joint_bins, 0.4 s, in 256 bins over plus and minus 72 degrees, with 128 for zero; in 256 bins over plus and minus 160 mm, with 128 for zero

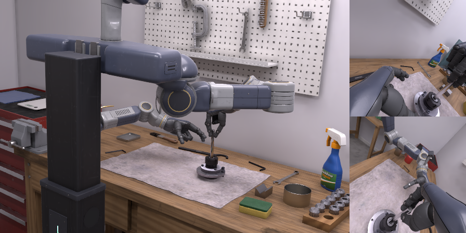R joints 43 91 -97 80 -48 64 114, 483 -98 179, -6 10 -99, -4 99 11, 2, tips 15 34 124, 23 51 126, 6 52 125, -10 43 55, -22 42 50. L joints 44 37 -65 79 91 -54 7, 524 20 118, -27 -84 -47, -95 30 0, 93, tips 15 7 124, 24 -101 125, 7 -101 125, -10 -40 66, -22 -39 59. Torso joints 681. Base. Camera -932 -956 677, 78 57 -26, 60 -80 4

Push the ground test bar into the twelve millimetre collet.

128 123 124 127 125 124 124 0 128 128 128 128 128 128 128 128 128 128 128 128 128 128 128 128 128 128 128 128 128 128 248 128 128 128 128 128 128 128 128 128 128 128 128 128 128 128 128 128 128 128
